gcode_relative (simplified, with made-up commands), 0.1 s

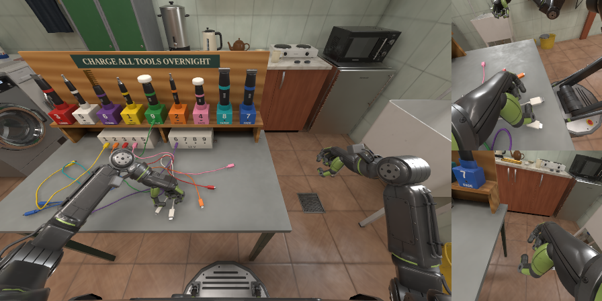R 448 -338 114, 17 43 -89, 96 -28 5, 17, tips 17 25 107, 17 69 107, 6 44 74, -10 40 66, -21 39 60. L 336 197 29, -44 -13 -89, -21 98 -4, 16, tips 17 -25 106, 17 -69 108, 6 -43 74, -10 -40 66, -21 -39 59. Base. Head 0 46. Camera 102 0 556, 70 0 -72, 0 -100 0

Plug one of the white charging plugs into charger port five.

T1 G91 G1 X0.0 Y0.0 Z0.0 A0.0 B0.0 C0.0 S17.3
T2 G91 G1 X-3.4 Y0.3 Z-4.9 A0.0 B-0.2 C1.8 S16.5
